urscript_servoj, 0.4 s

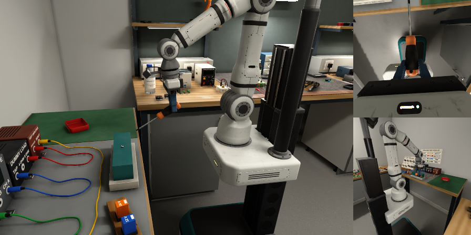R joints -2 -10 134 -1 62 0, 332 10 148, -10 -1 -99, 5 -100 1, 33. Torso joints 425. Base. Camera 479 882 481, -17 -90 -39, -98 17 2
servoj([-0.0427, -0.1772, 2.3360, -0.0101, 1.0849, 0.0022])
rq_move(179)
set_torso([0.425])
set_base([0.000, 0.000, 0.0000])

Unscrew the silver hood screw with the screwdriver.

servoj([-0.3216, -0.0766, 2.2572, 0.0703, 1.1838, 0.2482])
rq_move(198)
